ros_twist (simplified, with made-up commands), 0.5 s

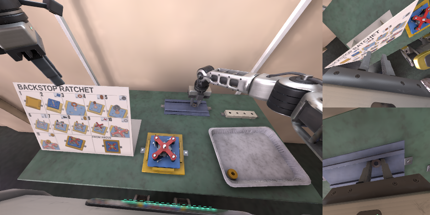R 562 -167 17, 0 0 -100, 0 -100 0, 27. L 345 304 331, 0 0 -100, -73 -68 0, 30. Base. Head 4 50. Camera 117 5 501, 64 4 -77, 7 -100 0

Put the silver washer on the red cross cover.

right_twist: {linear: {x: -0.030, y: 0.019, z: 0.126}, angular: {x: 0.00, y: 0.01, z: 0.31}}
right_gripper: {position: 0.000}
left_twist: {linear: {x: 0.000, y: 0.000, z: 0.000}, angular: {x: 0.00, y: 0.00, z: 0.00}}
left_gripper: {position: 0.030}
cmd_vel: {linear: {x: 0.000, y: 0.000}, angular: {z: 0.000}}
head: {pan: 0.00, tilt: 0.00}
